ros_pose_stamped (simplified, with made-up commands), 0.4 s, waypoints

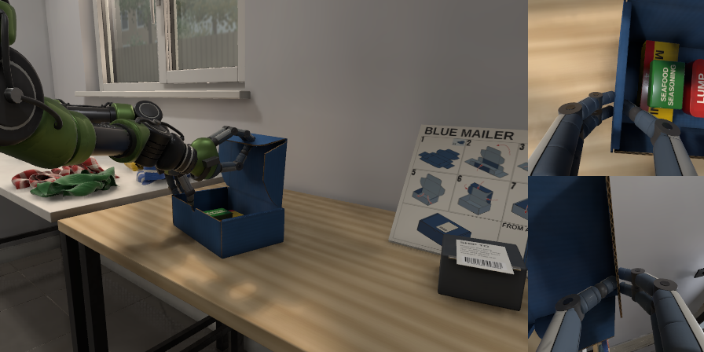R 546 -17 225, 97 0 23, -23 0 97, 0, tips 0 -5 142, 12 9 144, -12 9 145. L 472 156 59, 34 0 -94, 0 -100 0, 3, tips 0 12 145, 12 -8 146, -12 -8 146. Base. Camera 77 -726 330, 58 79 -21, 81 -59 1
right_pose: {position: {x: 0.5460, y: -0.0169, z: 0.2248}, orientation: {x: 0.439, y: 0.438, z: 0.555, w: 0.554}}
right_gripper: {position: 0.0000}
right_thumb: {thumb_x: 0.0000, thumb_y: -0.0053, thumb_z: 0.1421}
right_index: {index_x: 0.0115, index_y: 0.0091, index_z: 0.1441}
right_middle: {middle_x: -0.0115, middle_y: 0.0089, middle_z: 0.1448}
left_pose: {position: {x: 0.4717, y: 0.1557, z: 0.0585}, orientation: {x: -0.985, y: -0.001, z: -0.173, w: 0.001}}
left_gripper: {position: 0.0034}
left_thumb: {thumb_x: 0.0000, thumb_y: 0.0125, thumb_z: 0.1449}
left_index: {index_x: 0.0115, index_y: -0.0081, index_z: 0.1462}
left_middle: {middle_x: -0.0115, middle_y: -0.0080, middle_z: 0.1463}
base: {forward: 0.0000, left: 0.0000, turn_left: 0.000}

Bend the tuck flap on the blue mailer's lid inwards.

right_pose: {position: {x: 0.5462, y: -0.0174, z: 0.2209}, orientation: {x: 0.434, y: 0.433, z: 0.559, w: 0.558}}
right_thumb: {thumb_x: 0.0000, thumb_y: 0.0047, thumb_z: 0.1371}
right_index: {index_x: 0.0115, index_y: -0.0063, index_z: 0.1364}
right_middle: {middle_x: -0.0115, middle_y: -0.0098, middle_z: 0.1350}
left_pose: {position: {x: 0.4718, y: 0.1558, z: 0.0591}, orientation: {x: -0.985, y: -0.001, z: -0.174, w: 0.001}}
left_gripper: {position: 0.0000}
left_thumb: {thumb_x: 0.0000, thumb_y: -0.0126, thumb_z: 0.1319}
left_index: {index_x: 0.0115, index_y: 0.0101, index_z: 0.1370}
left_middle: {middle_x: -0.0115, middle_y: 0.0118, middle_z: 0.1367}
